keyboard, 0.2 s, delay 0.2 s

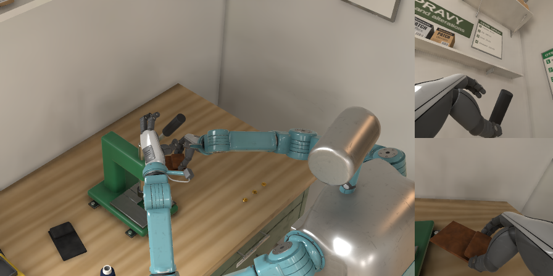R -17 1464 1550, -46 89 -7, -16 -1 99, 59, tips 15 11 124, 20 84 125, 5 86 125. L -58 1144 1327, 31 23 92, 62 69 -38, 73, tips 15 -3 124, 21 -91 125, 4 -91 125. Camera 1541, 3 66 75, 100 -5 0

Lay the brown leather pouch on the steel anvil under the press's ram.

R> a4 s14 q2 x15
